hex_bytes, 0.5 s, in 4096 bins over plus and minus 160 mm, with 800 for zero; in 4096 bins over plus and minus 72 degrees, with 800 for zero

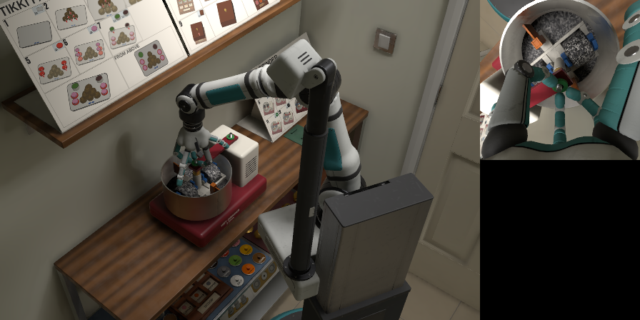R -141 1194 1289, 0 100 0, -78 0 63, 21, tips 0 -20 132, 111 -36 129, 10 15 132, -10 14 133, -111 -36 129. Base. Camera 2286, 0 68 74, 100 0 0

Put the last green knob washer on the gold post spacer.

7FA7FC849800800800F6F800800800800800800800800800800800800800800800800800800
